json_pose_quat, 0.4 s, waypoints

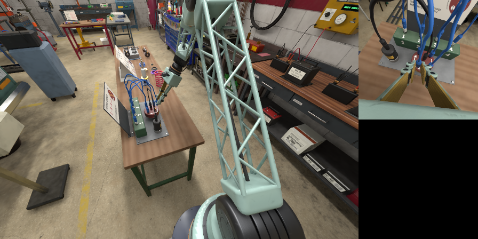R 854 38 967, -3 56 -83, 99 11 4, 18. Camera 55 181 1585, 65 -25 -72, -36 -93 0
{"arm": {"position": [0.854, 0.038, 0.967], "rotation": [0.205, -0.634, -0.716, -0.208], "gripper": 0.018}}

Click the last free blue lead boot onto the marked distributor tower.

{"arm": {"position": [0.847, 0.057, 0.956], "rotation": [0.233, -0.625, -0.715, -0.208], "gripper": 0.000}}
